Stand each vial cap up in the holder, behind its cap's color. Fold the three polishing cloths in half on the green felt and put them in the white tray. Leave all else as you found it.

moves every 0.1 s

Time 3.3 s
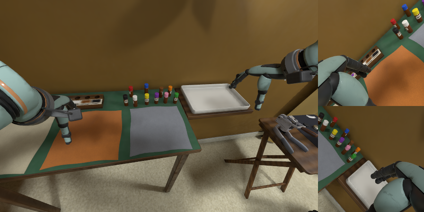C543 R566551324500600500471500596080t513490603i518589604m503590605e629537263 L447568303500600500529500404081t513510603i518411604m503410605e387544255 E483529

R500498498 L500499499
E494490
E479465
L499498498 E461436
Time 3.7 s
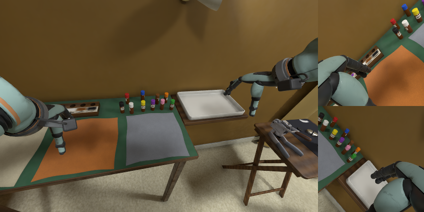C538 R562553326500600500466500594080t513490603i518589604m503590605e627539268 L444570300500600500533500406081t513510603i518411604m503410605e386546249 E480524

E450418
E452422
E467446
hold
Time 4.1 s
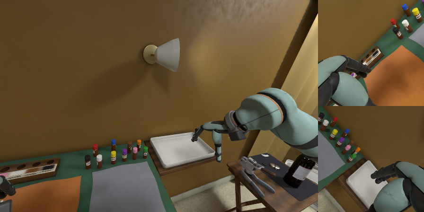C520 R544560333500600500450500587080t513490603i518589604m503590605e619546288 L433577286500600500550500413081t513510603i518411604m503410605e384553225 E469507

hold
hold
hold
hold
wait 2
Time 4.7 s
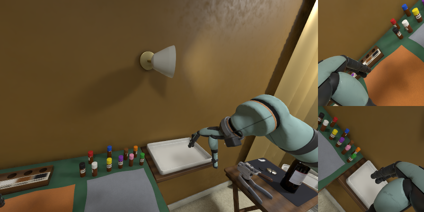C519 R542561333500600500449500586080t513490603i518589604m503590605e618547289 L432578285500600500551500414081t513510603i518411604m503410605e385554223 E469506

B507500496
B519500489
B532500482
B543499476
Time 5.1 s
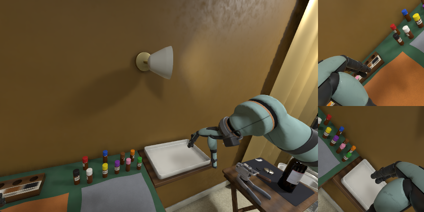C518 R542561334500600500449500586080t513490603i518589604m503590605e617547290 L431578286500600500551500414081t513510603i518411604m503410605e385555222 E468506

B550498472
R499499501 B554498470
B554499470
B548499473
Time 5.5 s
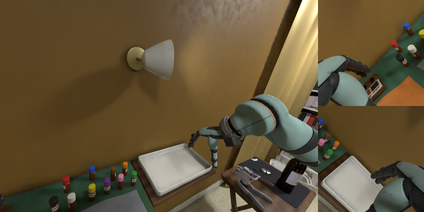C519 R542561333500600500449500586080t513490603i518589604m503590605e618547287 L432578285500600499551499414081t513510603i518411604m503410605e386554219 E469506

B539499478
B528499484
B515500492
hold
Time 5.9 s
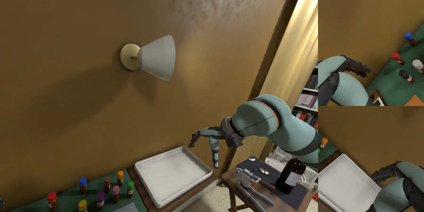C519 R543561332500600499449500586080t513490603i518589604m503590605e619547287 L432577284500600499551499414081t513510603i518411604m503410605e385553222 E469506

hold
hold
hold
hold
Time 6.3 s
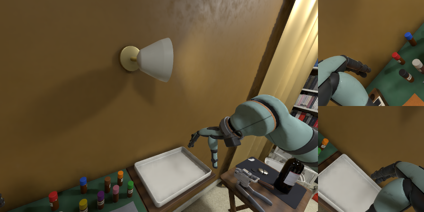C518 R542561334500600500449500586080t513490603i518589604m503590605e618547289 L432578285500600500551500414081t513510603i518411604m503410605e384554224 E469506

hold
hold
hold
hold
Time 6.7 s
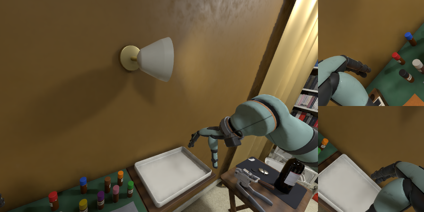C518 R542561333500600500449500586080t513490603i518589604m503590605e618547289 L432577285500600500551500414081t513510603i518411604m503410605e384554224 E469506

hold
E512508
E538525
E571548
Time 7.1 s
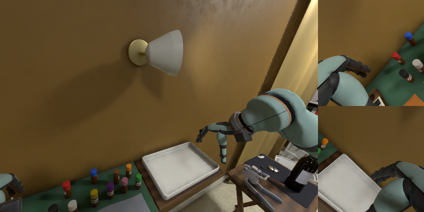C523 R551559330500600500456500590080t513490603i518589604m503590605e623545279 L437576291500600500543500410081t513510603i518411604m503410605e385552234 E474509

E601568
E618579
E618579
E600566
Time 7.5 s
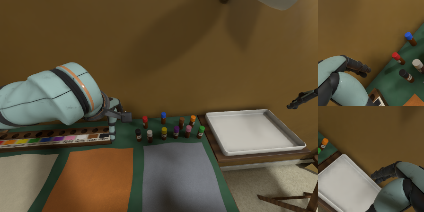C543 R593551298500600500502500600080t513490603i518589604m503590605e634537220 L474568315500600500497500400081t513510603i518411604m503410605e401544289 E502528

E567544
hold
hold
hold
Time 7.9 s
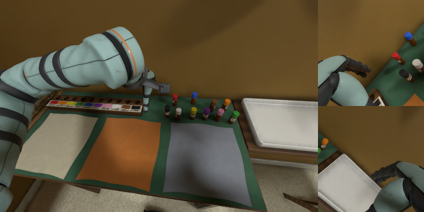C549 R604549283500600500519500598080t513490603i518589604m503590605e631535200 L489566320500600500481500402081t513510603i518411604m503410605e413542306 E511534

hold
hold
hold
L502502502t500499500i500501500m500501500
L505506506t500494501i500506501m500507500
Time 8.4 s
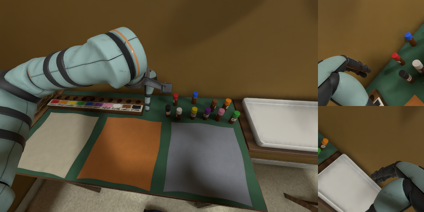C549 R604549283500600500519500598080t513490603i518589604m503590605e631535200 L490567321500600500481500402081t513510603i518412605m503411605e414543306 E512534

L509510510t500489501i500511501m500512500
L512513513t500485501i500514501m500512500
L514515514t500487500i500512500m500512500
L514516514t500489500i500511500m500512500
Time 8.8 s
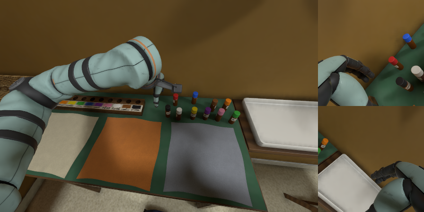C549 R604549283500600500519500598080t513490603i518589604m503590605e631535200 L496573327499600499481499402055t513494605i518427606m503426605e419549308 E512534

L513516513t500496500i500502500m500503500e515525501
L511517512t501485498i500509499m500506499
L510519511t500497500i500503500m500503500
L508521509t500490499i500507499m500505499
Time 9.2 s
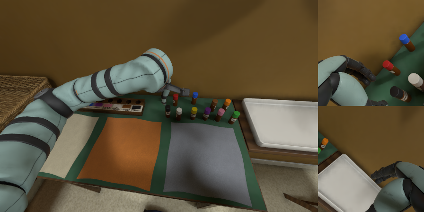C549 R604549283500600500519500598080t513490603i518589604m503590605e631535200 L501582333499600499481499402039t513485604i518434605m504432605e425559308 E512534

L506521506t499504500i500499500m500501500
L504520505
L502515502t500505501
L500509500
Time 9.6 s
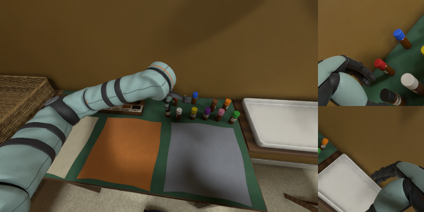C549 R604549283500600500519500598080t513490603i518589604m503590605e631535200 L503590335500600500481499402042t513488604i518434605m504433605e427566307 E512534

hold
hold
hold
L499499499
hold
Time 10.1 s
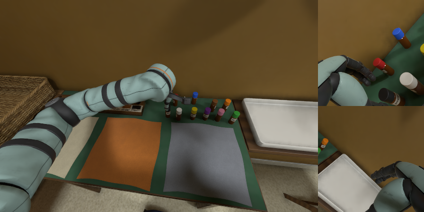C549 R604549283500600500519500598080t513490603i518589604m503590605e631535200 L503591335500600500481500402042t513488605i518434605m504433605e426567307 E512534

L500503499
L500508499
L499513500
L499516500501501499500
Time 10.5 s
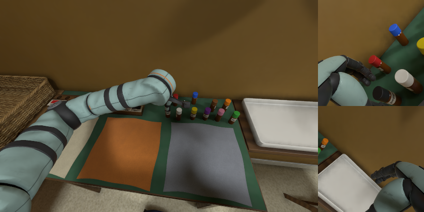C549 R604549283500600500519500598080t513490603i518589604m503590605e631535200 L503596335500600500481500402042t513488605i518434605m504433605e426569306 E512534

L500512500e500514495
L499506499
L499502499
hold
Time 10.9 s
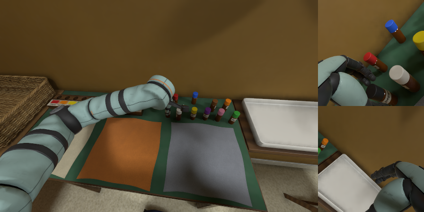C549 R604549283500600500519500598080t513490603i518589604m503590605e631535200 L504599336501600500480501402042t513488605i518434605m504433605e426573304 E512534

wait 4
L498497498
hold
hold
hold
Lt500494499i500505500m500504500
